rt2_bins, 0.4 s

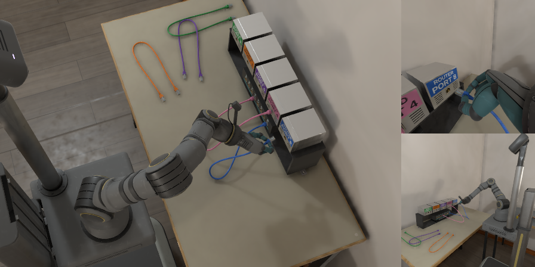R 581 40 963, 76 13 -63, 23 -97 7, 2, tips 16 29 91, 15 49 92, 5 37 53. Base. Camera 127 -507 2351, 18 41 -89, 94 -35 2

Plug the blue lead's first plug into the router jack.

0 140 128 119 129 123 132 255 128 128 128 128 128 128 128 128 128 128 128 128
